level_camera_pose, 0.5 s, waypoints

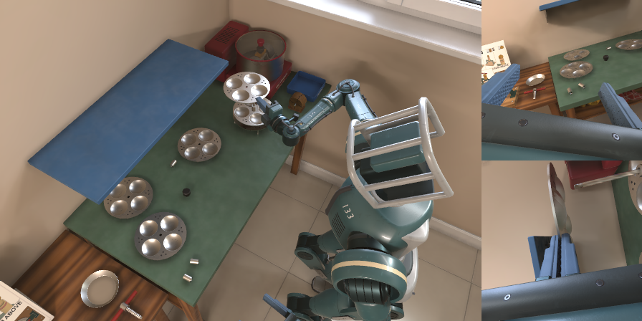R 71 1003 1033, -53 -2 85, -1 100 2, 2. L 35 997 245, -77 7 64, 60 44 67, 110. Base. Camera 1242, 0 80 60, 100 0 0
R518751508447498585499600502002 L509749311423507564560544567110 B500500500

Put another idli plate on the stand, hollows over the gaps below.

R524752517463499593499600501000
